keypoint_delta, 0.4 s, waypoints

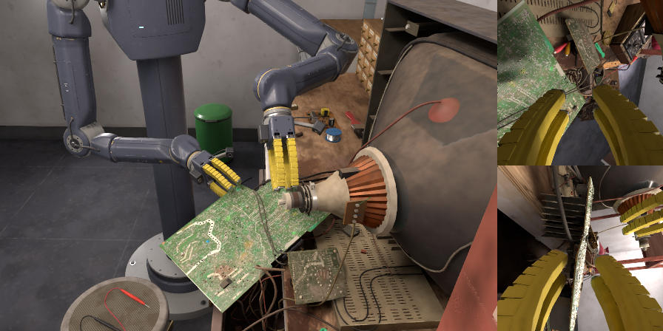R -34 627 860, 68 8 -73, -16 -96 -25, 31. L 82 514 718, 9 71 -70, 10 -70 -71, 31. Camera 685, 0 54 84, 100 0 0

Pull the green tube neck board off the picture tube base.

R489499511500495500501504502 L500500500500503503500497497
